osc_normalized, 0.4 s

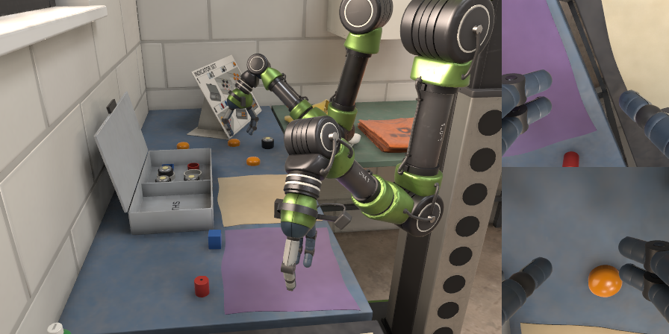R 429 -428 97, 0 0 -100, -97 -23 0, 51, tips 0 -35 145, 12 34 147, -12 34 146. L 376 397 119, 0 0 -100, 43 90 0, 52, tips 0 35 146, 12 -34 146, -12 -34 146. Base. Camera 502 1003 594, -7 -91 -41, -100 8 -1

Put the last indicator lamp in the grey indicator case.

[-0.393, -0.286, -0.010, -0.009, 0.005, -0.140, 0.18, 0.000, 0.000, 0.000, 0.000, 0.000, 0.000, 0.000, 0.000, 0.000, 0.000, 0.000, 0.000, 0.000, 0.000, 0.000, 0.17, 0.000, 0.000, 0.000, 0.000, 0.000, 0.000, 0.000, 0.000, 0.000, 0.000, 0.000, 0.000]
